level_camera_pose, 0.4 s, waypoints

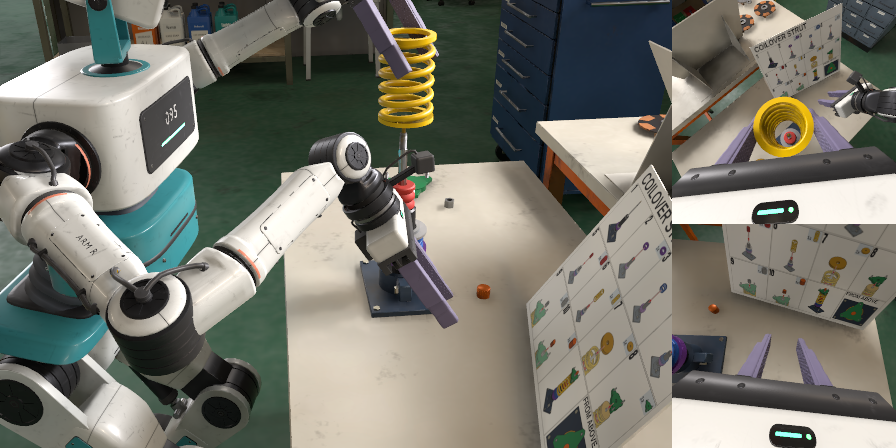R 139 548 805, 54 84 -1, -3 1 -100, 48. L 112 267 1030, 50 82 -30, -52 0 -86, 84. Base. Camera 670, -1 46 89, 100 2 0
R535637451554584499497501400048 L528567508550582470448500414084 B500500500

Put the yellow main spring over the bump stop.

L527601508548583471448499414071
